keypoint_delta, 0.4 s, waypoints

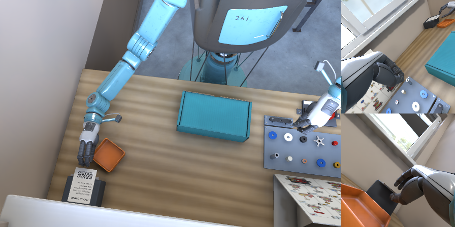R -292 889 136, -11 47 -88, -5 -88 -47, 23, tips 15 28 124, 21 66 125, 4 66 125. L 408 770 237, -19 98 -5, 48 14 87, 0, tips 15 -41 124, 21 -51 125, 4 -49 124. Base. Camera 969, 0 94 33, 100 0 0

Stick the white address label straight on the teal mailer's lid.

R496500471499495497500503502t500500500i500500500m500500500 L500500500t501497499i500503499m500501500 B500500500
